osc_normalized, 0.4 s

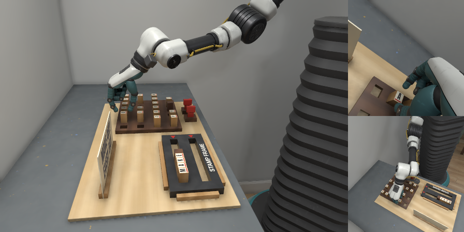R 524 -556 69, 0 0 -100, 71 -70 0, 16, tips 15 25 124, 16 69 125, 6 44 74, -10 40 66, -22 39 59. Base. Camera 968 -13 387, -71 -54 -45, -62 79 3

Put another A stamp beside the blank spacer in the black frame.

[0.004, -0.003, -0.129, 0.000, 0.000, 0.000, 0.66, 0.000, 0.000, 0.000, 0.000, 0.000, 0.000, 0.000, 0.000, 0.000, 0.000, 0.000, 0.000, 0.000, 0.000, 0.000, 0.000, 0.000, 0.000]
